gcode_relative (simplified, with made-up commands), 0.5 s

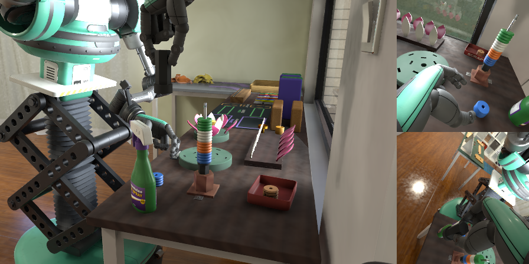R 522 -323 339, -1 -1 -100, -100 5 1, 10, tips 16 29 124, 16 63 125, 6 45 63, -10 43 56, -22 42 51. L 371 -83 70, 44 -66 -61, -82 -57 1, 56, tips 15 -12 125, 24 -82 126, 6 -83 126, -10 -40 66, -22 -39 59. Base. Camera 800 -821 370, -38 88 -28, 92 40 2

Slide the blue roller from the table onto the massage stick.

T1 G91 G1 X0.0 Y0.0 Z0.0 A0.0 B0.0 C0.0 S0.0
T1 M100 (thumb) 2.6 -0.3 -0.2
T2 G91 G1 X-20.8 Y-1.3 Z-15.5 A-0.1 B-0.3 C4.9 S56.0
